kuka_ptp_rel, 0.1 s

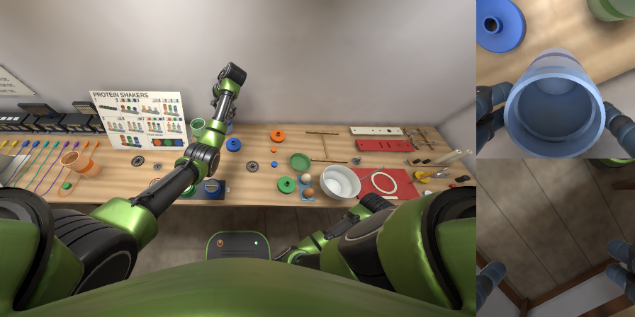R joints 59 -14 125 -34 -89 -126, 190 -521 -17, 0 0 -100, 48 88 0, 88, tips 0 -53 145, 12 52 147, -12 52 147. L joints -19 48 66 -39 -100 -116, 719 71 149, 0 0 -100, 55 84 -1, 70, tips 0 44 145, 12 -43 147, -12 -43 147. Torso joints 600. Base. Camera 101 -2 739, 50 0 -86, 0 -100 0

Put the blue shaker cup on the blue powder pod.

R: GRIP(88.6)
L: GRIP(54.8)
